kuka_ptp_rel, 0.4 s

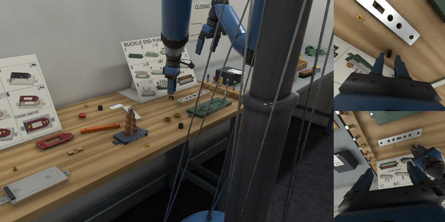R joints 17 -7 133 4 -113 -15, 396 -294 1078, 25 0 -97, 0 100 0, 94. L joints -43 30 49 0 -80 73, 457 -142 887, 0 0 -100, -50 87 0, 31. Torso joints 835. Base. Camera -496 765 1380, 67 -62 -42, -66 -75 4

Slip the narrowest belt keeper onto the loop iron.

R: PTP_REL {A1 -0.12, A2 -0.12, A3 0.20, A4 -0.06, A5 -0.03, A6 0.09}
L: PTP_REL {A1 0.14, A2 2.17, A3 -8.72, A4 0.24, A5 6.83, A6 -1.04}
L: GRIP(11.6)
